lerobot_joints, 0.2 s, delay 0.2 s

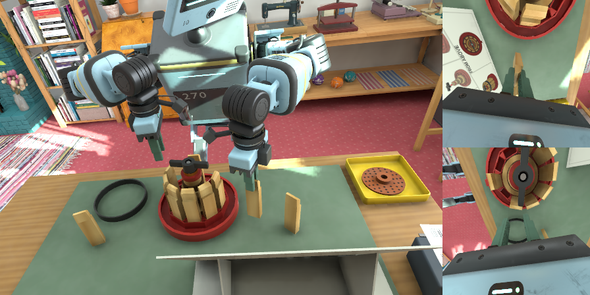R joints 135 16 -85 74 -78 103 -37, 558 -72 215, -1 0 -100, 99 12 -1, 30. L joints 139 17 -107 58 -68 91 -76, 640 160 169, 0 0 -100, -92 39 0, 10. Torso joints 376. Base. Camera 1116 170 644, -79 -11 -60, -6 99 -12
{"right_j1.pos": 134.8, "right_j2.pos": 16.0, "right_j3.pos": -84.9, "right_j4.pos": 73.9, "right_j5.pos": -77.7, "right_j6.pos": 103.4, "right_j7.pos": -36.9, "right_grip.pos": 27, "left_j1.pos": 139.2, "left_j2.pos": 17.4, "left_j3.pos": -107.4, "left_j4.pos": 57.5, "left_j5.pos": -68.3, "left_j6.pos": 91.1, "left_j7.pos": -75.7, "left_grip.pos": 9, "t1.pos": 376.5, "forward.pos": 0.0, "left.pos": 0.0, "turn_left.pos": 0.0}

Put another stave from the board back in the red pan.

{"right_j1.pos": 132.6, "right_j2.pos": 20.9, "right_j3.pos": -86.1, "right_j4.pos": 65.4, "right_j5.pos": -82.2, "right_j6.pos": 103.1, "right_j7.pos": -57.4, "right_grip.pos": 27, "left_j1.pos": 141.0, "left_j2.pos": 20.0, "left_j3.pos": -104.3, "left_j4.pos": 67.7, "left_j5.pos": -68.8, "left_j6.pos": 92.0, "left_j7.pos": -83.7, "left_grip.pos": 0, "t1.pos": 376.0, "forward.pos": -0.1, "left.pos": -0.1, "turn_left.pos": 0.0}
